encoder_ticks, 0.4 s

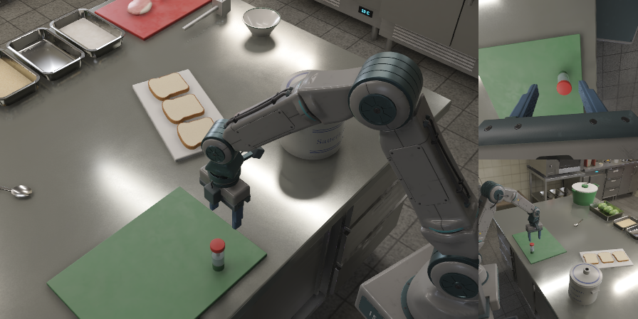R joints 59 28 2 106 -2 46 -67, 326 -410 173, -1 0 -100, -20 98 0, 64. Torso joints 592. Base. Camera 727 280 1159, -37 -59 -71, -85 53 0
2715,2363,2072,3256,2027,2574,1287,64,592,0,0,2048

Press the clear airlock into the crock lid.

2668,2404,2074,3260,2022,2531,1339,64,592,0,0,2048
